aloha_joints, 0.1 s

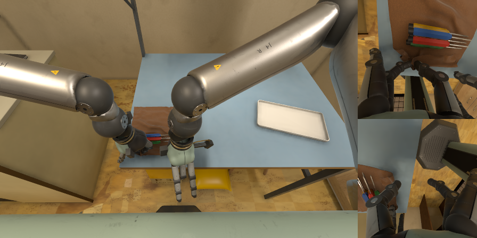R joints 106 11 -110 129 -61 5 11, 308 3 42, -10 8 -99, -96 -26 8, 58, tips 0 -46 145, 23 102 129, 0 30 147, -23 103 129. L joints 105 39 -116 139 -64 -13 -77, 368 127 31, 12 -13 -98, 11 -98 15, 0, tips 0 0 143, 23 -84 143, 0 -16 145, -23 -86 142. Torso joints 679. Base. Camera 127 0 575, 57 -1 -82, -1 -100 0
[1.829, 0.676, -2.022, 2.429, -1.112, -0.219, -1.349, 0.00, 0.000, 0.000, 0.143, 0.023, -0.084, 0.143, 0.000, -0.016, 0.145, -0.023, -0.086, 0.142, 1.848, 0.199, -1.919, 2.244, -1.060, 0.092, 0.185, 0.46, 0.000, -0.046, 0.145, 0.023, 0.102, 0.129, 0.000, 0.030, 0.147, -0.023, 0.103, 0.129, 0.679, 0.000, 0.000, 0.000]

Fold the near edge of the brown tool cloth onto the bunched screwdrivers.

[1.829, 0.676, -2.022, 2.429, -1.112, -0.219, -1.349, 0.00, 0.000, -0.021, 0.128, 0.023, -0.088, 0.139, 0.000, 0.018, 0.125, -0.023, -0.089, 0.139, 1.848, 0.200, -1.919, 2.244, -1.060, 0.092, 0.185, 0.35, 0.000, -0.037, 0.145, 0.023, 0.102, 0.129, 0.000, 0.025, 0.147, -0.023, 0.103, 0.129, 0.679, 0.000, 0.000, 0.000]
